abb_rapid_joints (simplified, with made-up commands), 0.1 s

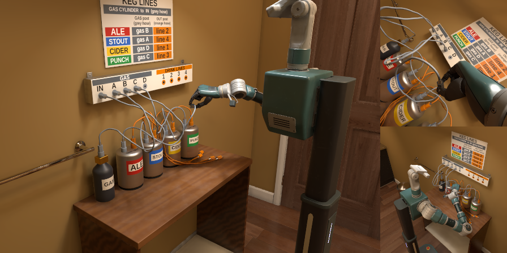R joints 46 40 -52 130 18 -51 21, 531 28 365, 68 21 -71, 40 71 59, 5, tips 18 33 124, 16 61 125, 7 45 62, -11 43 56, -22 42 51. Torso joints 785. Base. Camera -442 1031 727, 67 -67 -32, -71 -71 1
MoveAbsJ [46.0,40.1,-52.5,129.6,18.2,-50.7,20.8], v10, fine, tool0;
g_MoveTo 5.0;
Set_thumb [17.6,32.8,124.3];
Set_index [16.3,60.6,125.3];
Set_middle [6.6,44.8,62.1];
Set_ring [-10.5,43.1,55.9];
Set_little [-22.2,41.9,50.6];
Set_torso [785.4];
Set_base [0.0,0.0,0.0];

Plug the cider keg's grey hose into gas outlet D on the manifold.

MoveAbsJ [48.1,36.3,-52.5,125.8,20.3,-42.2,18.9], v300, fine, tool0;
g_MoveTo 0.0;
Set_thumb [18.6,57.8,114.3];
Set_index [19.3,37.6,115.3];
Set_middle [6.6,44.9,62.2];
Set_ring [-10.8,43.4,55.8];
Set_little [-21.6,41.5,50.1];
Set_base [0.1,0.0,0.0];
